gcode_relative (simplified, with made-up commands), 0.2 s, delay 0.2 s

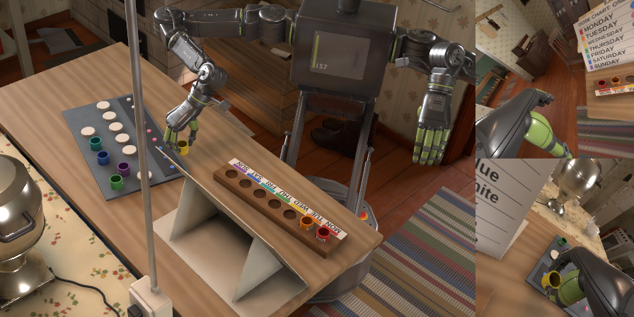R 414 -389 95, 0 -1 -100, 74 -67 0, 28, tips 15 25 124, 24 66 125, 6 69 125, -11 43 56, -22 42 51. L 437 246 285, 0 0 -100, -100 0 0, 96, tips 15 12 123, 21 -106 124, 4 -106 125, -13 -107 122, -28 -104 102. Base. Camera 1689 77 1262, -72 -17 -67, -26 96 4

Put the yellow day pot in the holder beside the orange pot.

T1 G91 G1 X15.3 Y45.1 Z0.6 A0.1 B0.0 C1.1 S13.0
T1 M100 (thumb) 0.0 1.6 -0.5
